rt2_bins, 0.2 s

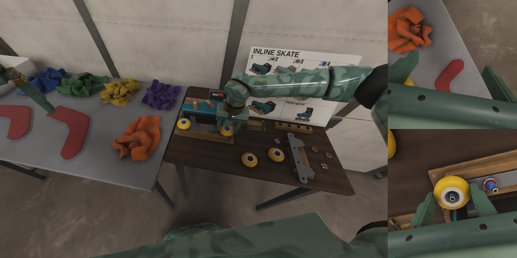R 483 -206 855, 1 -1 -100, 34 94 -1, 58. L 398 320 1108, 0 0 -100, -45 89 0, 110. Base. Camera 159 -12 1316, 60 -10 -80, -16 -99 0

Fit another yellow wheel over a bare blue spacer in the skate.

0 129 128 128 128 128 128 85 128 128 128 128 128 128 0 128 128 128
